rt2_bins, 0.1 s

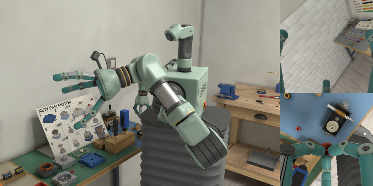R 359 -323 151, 10 -3 -99, -95 29 -11, 7, tips 0 -11 131, 11 6 132, -9 5 131. L 205 619 565, 74 60 -29, 63 -78 0, 142, tips 0 82 147, 71 -41 147, -71 -41 147. Base. Camera -250 1225 793, 35 -89 -28, -93 -37 0

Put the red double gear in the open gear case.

0 127 122 115 129 132 129 255 128 128 128 128 128 128 128 128 128 128 128 128 128 128 128 0 128 128 128 128 128 128 128 128 128 128 128 128
